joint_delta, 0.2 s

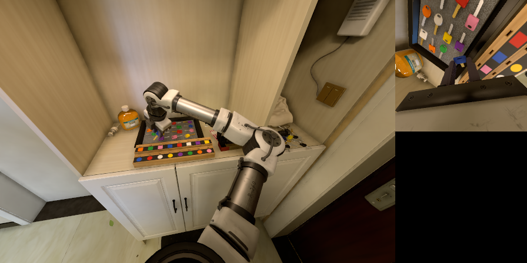R joints 52 97 -72 110 -89 87 109, 758 60 79, 33 16 -93, -71 -62 -35, 26. Torso joints 686. Base. Head -12 38. Camera 255 -18 456, 77 -17 -61, -21 -98 0

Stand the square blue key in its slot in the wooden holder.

R522521500551460496459474 E500500
